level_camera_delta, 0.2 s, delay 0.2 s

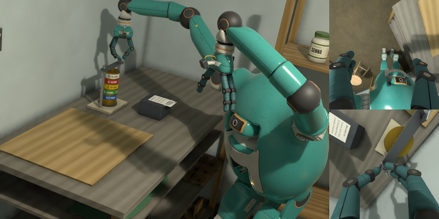R -90 742 2325, 2 100 -1, -98 2 -19, 15, tips 0 -17 144, 12 9 144, -12 21 148. L 243 570 1508, 0 100 0, -54 0 84, 126, tips 0 75 145, 12 -74 147, -12 -74 147. Base. Camera 1774, 6 39 92, 99 -15 0

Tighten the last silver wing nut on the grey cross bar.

R500466498500497500555t500473502i500533502m500522499 L500500500 B500500500
